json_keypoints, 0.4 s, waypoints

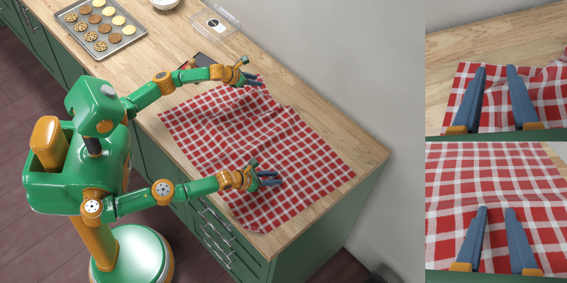R 639 64 925, 77 39 -51, 45 -89 0, 24. L 554 454 986, 63 43 -65, 56 -83 -1, 27. Camera 519 -808 2439, -6 55 -83, 100 8 -2
{"right": {"points": [546.1, 17.8, 985.4, 628.8, 83.8, 924.6, 648.5, 44.4, 924.6]}, "left": {"points": [478.6, 402.1, 1063.6, 567.3, 434.6, 986.0, 540.6, 473.7, 986.3]}}

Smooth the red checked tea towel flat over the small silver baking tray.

{"right": {"points": [546.5, 17.8, 984.3, 628.7, 83.0, 922.0, 648.3, 43.5, 922.0]}, "left": {"points": [469.4, 450.7, 1033.6, 557.0, 485.2, 956.2, 533.3, 520.3, 956.6]}}
